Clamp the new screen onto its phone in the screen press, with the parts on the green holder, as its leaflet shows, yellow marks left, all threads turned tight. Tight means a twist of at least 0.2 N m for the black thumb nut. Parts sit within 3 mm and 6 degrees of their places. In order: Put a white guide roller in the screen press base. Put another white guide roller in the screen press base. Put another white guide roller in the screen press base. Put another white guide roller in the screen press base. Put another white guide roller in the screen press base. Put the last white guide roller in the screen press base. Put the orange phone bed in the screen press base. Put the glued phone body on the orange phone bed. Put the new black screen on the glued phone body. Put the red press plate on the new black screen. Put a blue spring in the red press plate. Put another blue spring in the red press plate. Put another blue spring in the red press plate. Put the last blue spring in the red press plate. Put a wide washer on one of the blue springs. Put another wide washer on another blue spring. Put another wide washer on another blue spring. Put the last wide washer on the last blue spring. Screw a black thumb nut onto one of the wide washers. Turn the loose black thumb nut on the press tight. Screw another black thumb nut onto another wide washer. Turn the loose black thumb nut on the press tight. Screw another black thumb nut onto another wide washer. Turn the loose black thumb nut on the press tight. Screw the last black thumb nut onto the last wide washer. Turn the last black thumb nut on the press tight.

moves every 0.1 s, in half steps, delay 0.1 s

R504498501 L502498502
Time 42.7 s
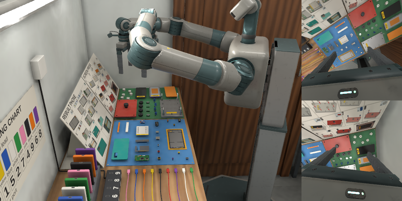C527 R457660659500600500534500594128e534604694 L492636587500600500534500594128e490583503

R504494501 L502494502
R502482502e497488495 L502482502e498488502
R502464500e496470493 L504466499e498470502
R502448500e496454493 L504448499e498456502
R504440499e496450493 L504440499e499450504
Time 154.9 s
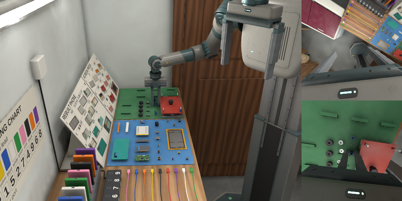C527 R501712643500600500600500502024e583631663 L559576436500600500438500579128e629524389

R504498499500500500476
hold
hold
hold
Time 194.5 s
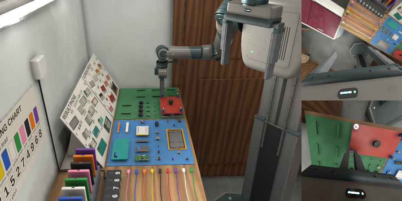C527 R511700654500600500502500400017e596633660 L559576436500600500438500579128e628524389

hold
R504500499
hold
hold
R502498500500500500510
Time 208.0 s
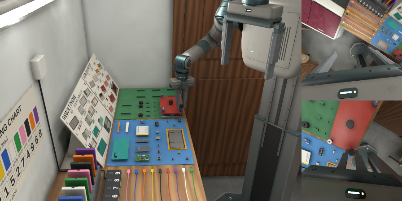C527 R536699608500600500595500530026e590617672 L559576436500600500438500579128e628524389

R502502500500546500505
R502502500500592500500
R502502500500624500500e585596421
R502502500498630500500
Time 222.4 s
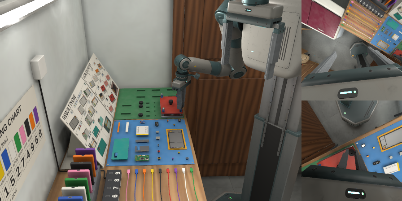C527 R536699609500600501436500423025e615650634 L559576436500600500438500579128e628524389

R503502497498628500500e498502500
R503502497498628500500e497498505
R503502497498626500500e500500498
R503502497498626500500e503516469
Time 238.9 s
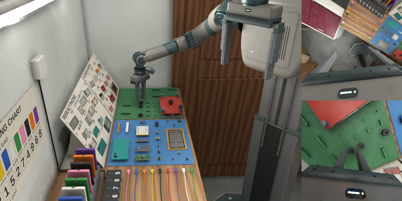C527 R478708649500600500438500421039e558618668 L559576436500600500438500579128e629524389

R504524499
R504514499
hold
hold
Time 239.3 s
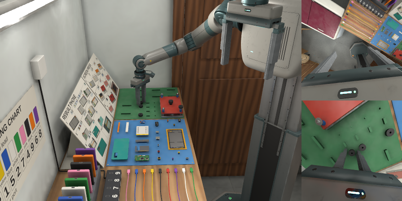C527 R478713649500600500438500421039e558620667 L559576436500600500438500579128e629524389

R502498500500500502461
hold
hold
hold
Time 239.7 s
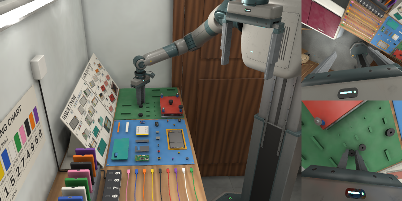C527 R478713649500600500438500421026e558620667 L559576436500600500438500579128e629524389

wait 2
R504478499
R504458501500498500500
R508430500500486500500
R517414502500474500500
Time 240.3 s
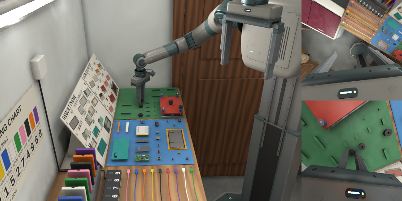C527 R478709649499600500439500421026e559619668 L559576436500600500438500579128e629524389

R543414507500464500500
R568430511500460498500e559462534
R590456516500460498500e586496519
R599476519500460498500e601522504
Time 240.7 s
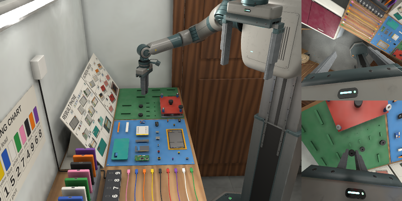C527 R486695650499600500458500409026e565610674 L559576436500600500438500579128e629524389

R603492520500460498500e608540490
R598500517500460500500e607544482
R586506515500460500500e592538479
R566508512500464500500e569530480
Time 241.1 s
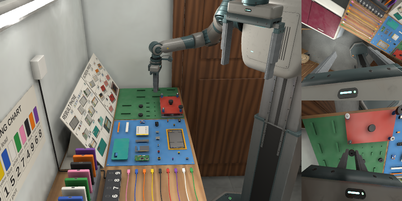C527 R504694653499600500481500402026e584616673 L559576436500600500438500579128e629524389

R543512507500474498500e540520485
R521514503
R508510500
hold
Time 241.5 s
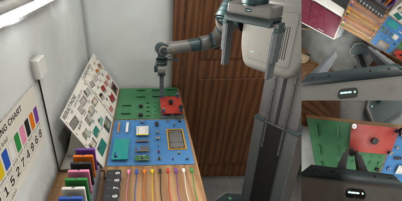C527 R510696654500600500496500400026e594620670 L559576436500600500438500579128e628524389

hold
hold
R504500501
R504504501
R504508499
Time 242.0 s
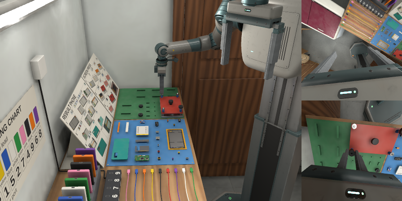C527 R511696654500600500496500400026e594620670 L559576436500600500438500579128e628524389

R504508499
R504508499
R502506500
R502504502
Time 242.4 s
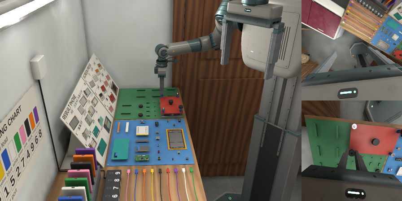C527 R511698654500600499496499400026e594621670 L559576436500600500438500579128e628524389

hold
hold
hold
R502502502502542502506
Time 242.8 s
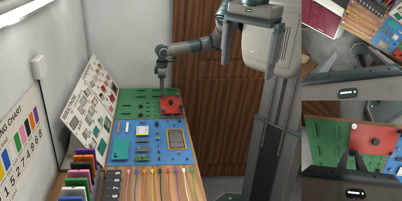C527 R511699654500600499496499400026e594621669 L559576436500600500438500579128e629524389

R502502502502582502500
R502502502500610500500
R502502502500616500500e507576441
R502502502500618500500
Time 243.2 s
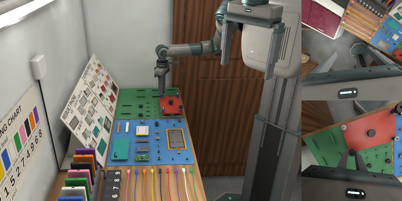C527 R511699654500600500450500413026e595628665 L559576436500600500438500579128e629524389

R502502502500620500500
R504502501500620500500e497540462
R504502501500620500500e498516482
R504502501500618500500e498500498
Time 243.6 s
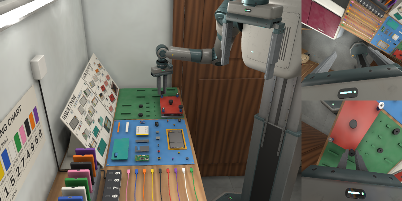C527 R511699654500600500405500469026e596639655 L559576436500600500438500579128e628524389

R504502501500618500500e499498504
R504502501500618500500e497498503
R504502501500618498500e497504497
R504502501500618498500e495510489
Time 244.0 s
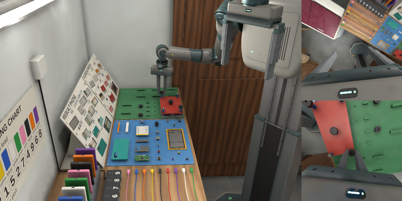C527 R511699654500600500409500540026e596639655 L559576436500600500438500579128e629524389

R504502501500620498500
R504502501500620500500
R504502501500612500500
R504502501500578500500
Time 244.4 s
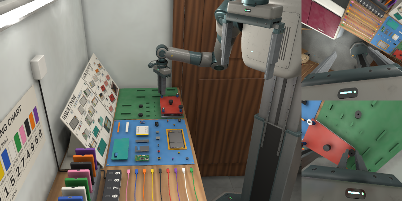C527 R511699654500600500459500591026e595644649 L559576436500600500438500579128e629524389

hold
hold
hold
hold
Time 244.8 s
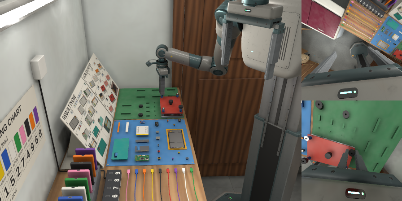C527 R511699654500600500483500599026e593649643 L559576436500600500438500579128e629524389

R504502501500456498510
R504502501500412498500
R502498502500380500500
R502496502500372502500
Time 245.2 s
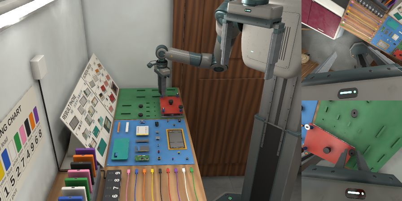C527 R511699654501600500452500588036e594646648 L559576436500600500438500579128e629524389

R502496500500370502500
R502498498500370500500
R502498498498370500500
R502498500498370500500
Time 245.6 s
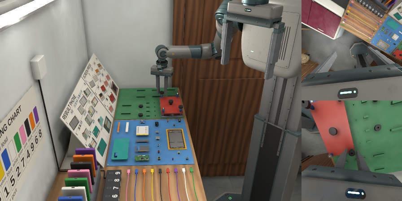C527 R511699654501600501403500526036e595632661 L559576436500600500438500579128e629524389

R504496501498372500500
R504496499498372500500
R504496499498372500500
R502498500498370500500
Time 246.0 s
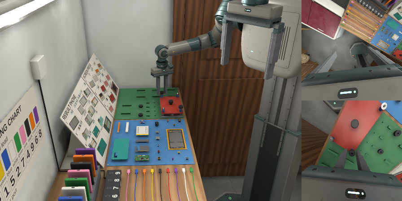C527 R511699654500600501415501448036e593617672 L559576436500600500438500579128e628524389

R502498500500370502500
R502498500500370502500
R504496499500370500500
R502496500498370500500e470448519
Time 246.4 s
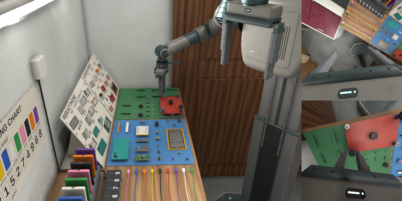C527 R511699654500600501479501402036e588604679 L559576436500600500438500579128e628524389

R502496500498370500500e484472510
R502498500498372500500e497494503
R504498499500372500500e500502500
R504498499500370500500e502502500
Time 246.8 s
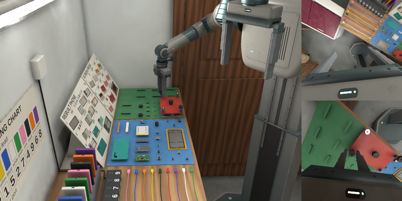C527 R511699654500600500556500417036e584597681 L559576436500600500438500579128e629524389

R504498499500370500500e498502498
R502498500500370500500e496502499
R502498500500370500500e498500500
R502496500500370500500e498500500
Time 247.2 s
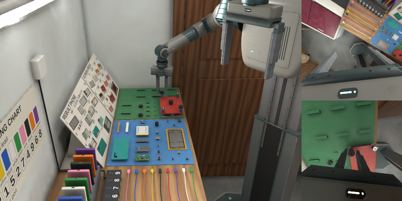C527 R511699654500600500599500484036e584597681 L559576436500600500438500579128e629524389

R502496500500370500500e498500500
R502498500500370500500e498500500
R502498500500370500500e498500500
R504498501500370500500e498500500
